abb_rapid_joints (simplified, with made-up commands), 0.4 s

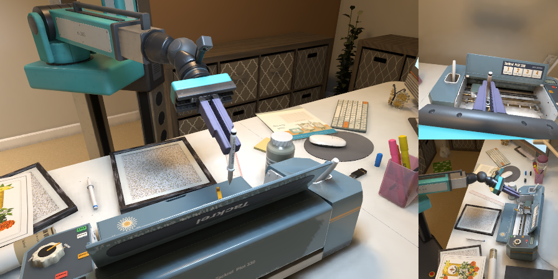R joints -67 86 78 -44 -34 51, 458 709 195, 67 59 -46, 66 -75 0, 9. Torso joints 575. Camera 919 828 473, -83 -29 -49, -31 95 -3
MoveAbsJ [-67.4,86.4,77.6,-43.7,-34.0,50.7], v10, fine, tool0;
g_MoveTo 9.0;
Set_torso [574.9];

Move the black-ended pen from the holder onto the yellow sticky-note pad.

MoveAbsJ [-72.2,93.0,110.4,-28.1,-56.3,41.4], v400, fine, tool0;
g_MoveTo 0.1;
